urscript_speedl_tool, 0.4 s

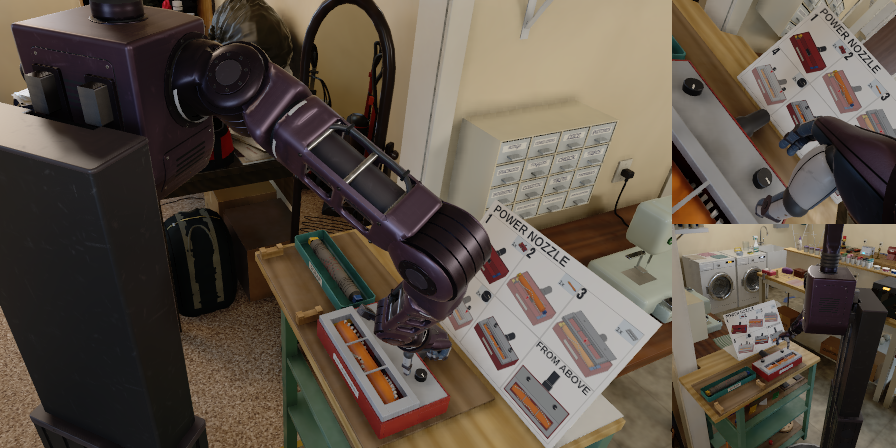R 191 746 668, 4 100 2, 77 -4 63, 60, tips 12 3 105, 20 76 105, 5 75 105, -9 34 52, -18 33 48. Base. Camera 854, 2 56 83, 100 -4 0

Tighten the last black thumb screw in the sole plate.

speedl(in_tool([0.081, -0.099, -0.112, -0.69, 0.01, 0.00]), a=5)
rq_move(62)
set_thumb([0.000, 0.000, 0.000])
set_index([0.000, 0.000, 0.000])
set_middle([0.000, 0.000, 0.000])
set_ring([0.000, 0.003, 0.003])
set_little([-0.001, -0.003, 0.003])
set_base([0.000, 0.000, 0.000])
